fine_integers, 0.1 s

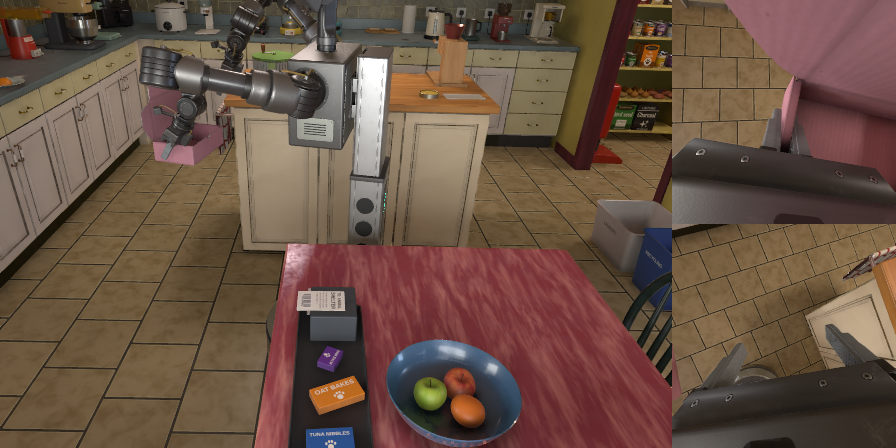R 507 -243 337, 42 -23 -88, 0 -97 26, 110. L 540 212 209, 54 -2 -84, -4 -100 0, 9. Base. Camera -289 1659 832, 15 -86 -48, -98 -19 3
50727,-24301,33731,28183,812,6237,11000,54013,21242,20925,30020,-563,8805,892,0,0,0

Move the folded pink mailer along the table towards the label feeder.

50738,-24242,33730,28166,800,6249,11000,53945,21289,20900,29983,-397,8744,0,-1,0,-266
